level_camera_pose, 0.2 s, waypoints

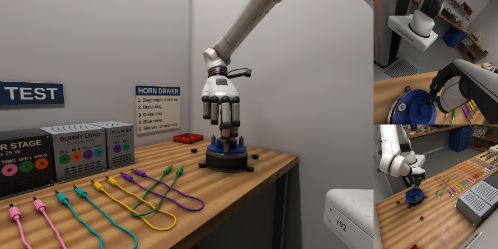R 125 124 633, 0 100 0, -3 0 -100, 16, tips 16 47 176, 34 84 177, 9 86 178, -14 61 80, -31 59 72. Base. Camera 1038, 0 14 99, 100 0 0
R531531408500600500497500400016t500500500i500500500m500500500r500500500l500500500 B500500500

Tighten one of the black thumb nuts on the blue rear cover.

R531527408500600499497499400025t501495500i500505500m500506500l501500500
